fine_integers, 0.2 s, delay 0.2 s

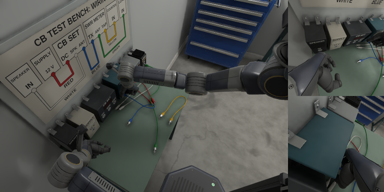R 621 -191 887, 22 39 -90, -4 -91 -40, 1, tips 17 35 106, 19 57 108, 7 45 63, -10 43 56, -22 42 51. L 521 94 951, -42 -58 -70, -88 8 47, 11, tips 17 -28 106, 18 -66 108, 6 -43 74, -10 -40 66, -21 -39 60. Base. Camera 269 230 1602, 29 -53 -80, -88 -47 -1
62120,-19051,88691,-27144,1123,-2871,66,1717,3533,10563,1853,5689,10763,661,4508,6267,-1048,4302,5572,-2190,4152,5070,52062,9373,95061,17260,-15875,1177,1149,1747,-2799,10640,1769,-6558,10792,635,-4338,7431,-984,-4034,6608,-2147,-3922,5986,0,0,0

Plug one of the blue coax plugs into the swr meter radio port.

62124,-18955,88810,-27145,1154,-2822,293,1720,3313,10580,1841,5918,10792,662,4517,6269,-1070,4335,5550,-2145,4149,5066,52043,9366,95058,17264,-15877,1174,1168,1730,-2767,10681,1761,-6571,10797,659,-4336,7486,-991,-3972,6570,-2125,-3922,5991,-23,-7,-9
